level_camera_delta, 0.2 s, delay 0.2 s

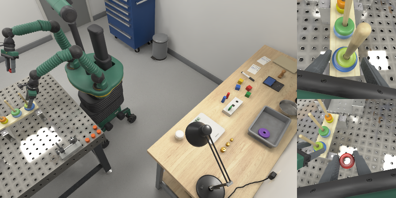R -1008 985 1053, -19 85 -49, -93 0 36, 35. L -903 1158 887, -49 83 -27, -50 0 87, 75. Base. Camera 2178, -1 78 62, 100 1 0

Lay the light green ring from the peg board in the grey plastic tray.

R500500500500500500491 L489511494500500500495 B500500500
